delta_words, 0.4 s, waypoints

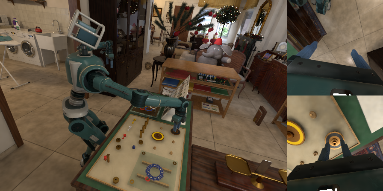R 287 667 800, 1 100 1, 67 -1 74, 34. L -307 472 1482, 0 100 -1, -53 0 84, 110. Base. Camera 714, 4 47 88, 100 -9 0

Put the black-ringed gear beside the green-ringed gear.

R left 2 down 8 near 1 L right 0 B500500500
